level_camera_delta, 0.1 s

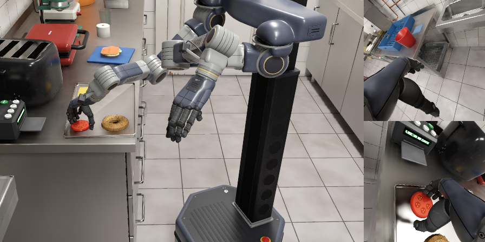R -337 838 1318, -1 100 0, -89 -1 47, 67, tips 13 6 124, 21 88 125, 4 87 125, -13 88 122, -27 90 109. L 30 598 945, 0 100 0, 65 0 76, 96, tips 15 12 123, 21 -106 124, 4 -106 125, -13 -107 122, -28 -104 102. Base. Camera 861, 2 53 85, 100 -4 0

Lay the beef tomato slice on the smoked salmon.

R500507501500500499499t500500500i500500500m500500501r500500500l500501500 L500500500500500500500 B500500500
